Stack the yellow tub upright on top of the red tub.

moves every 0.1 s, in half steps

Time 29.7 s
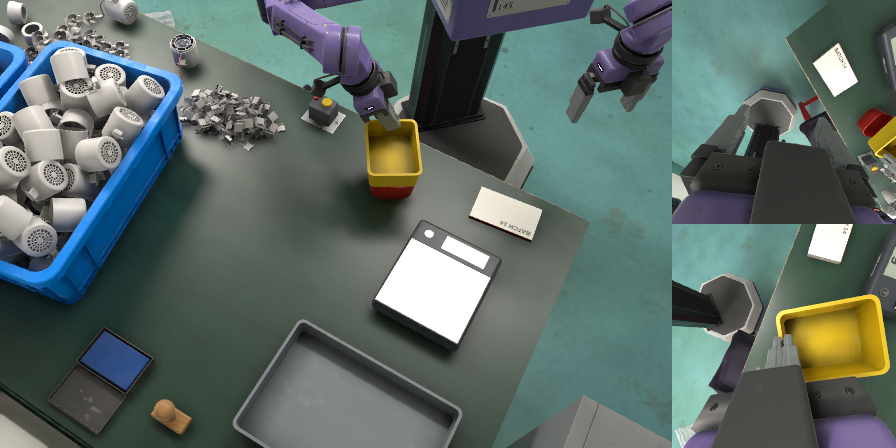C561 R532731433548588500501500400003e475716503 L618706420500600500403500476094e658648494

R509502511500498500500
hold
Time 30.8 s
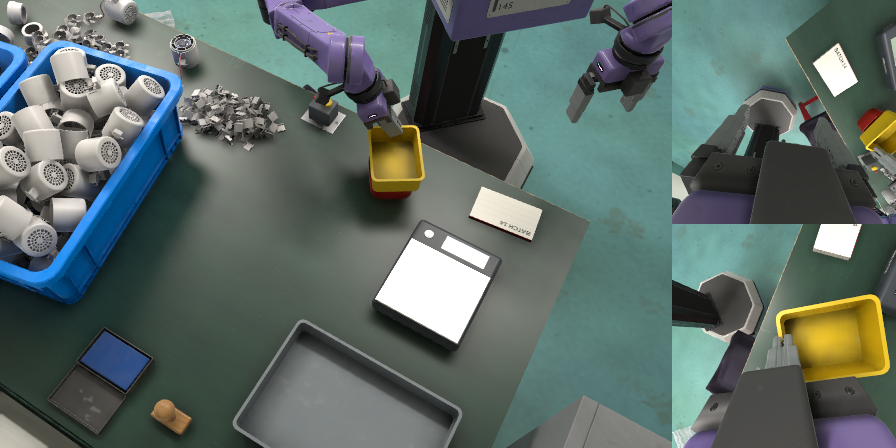C561 R533738434548588501502500400003e476718506 L618706420500600500403500476094e658648494

R500510500
hold
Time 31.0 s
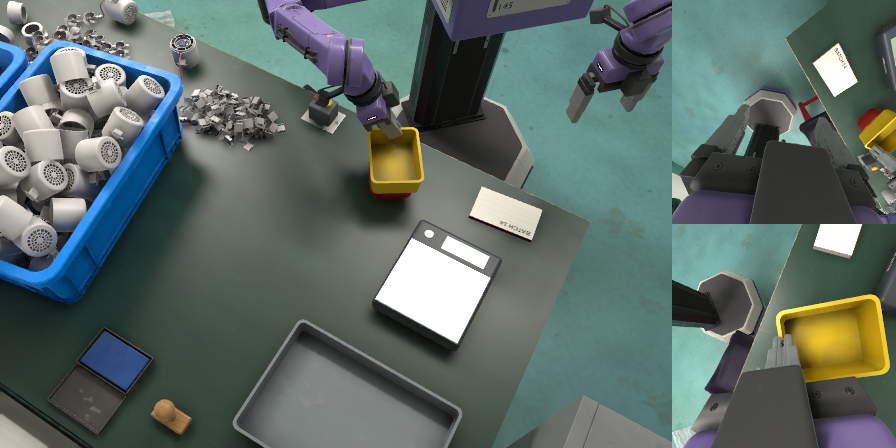C561 R533739434548588501502500400003e476718506 L618706420500600500403500476094e658648494

hold
hold
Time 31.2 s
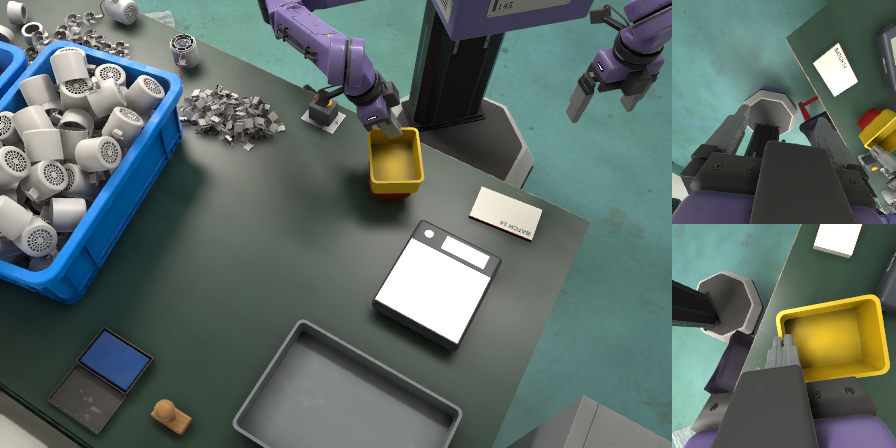C561 R533739434547588500502499400003e476718506 L618706420500600500403500476094e658648494

R500502500500500500537
hold
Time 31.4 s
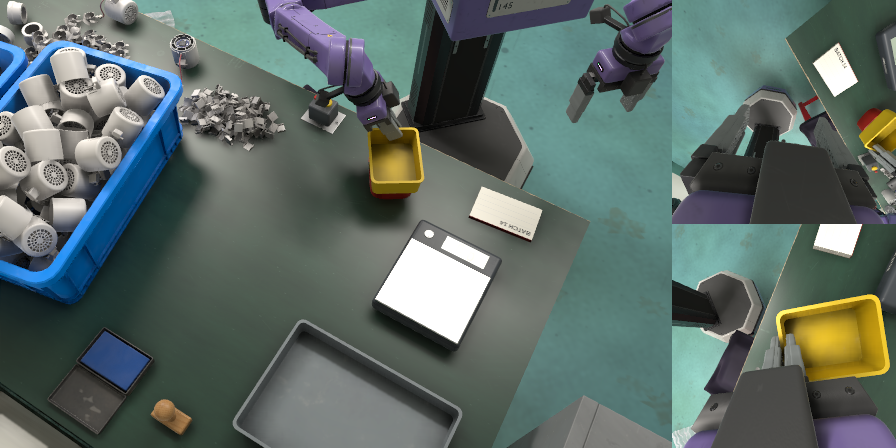C561 R533739434547588500502499400024e476718506 L618706420500600500403500476094e658648494

hold
hold
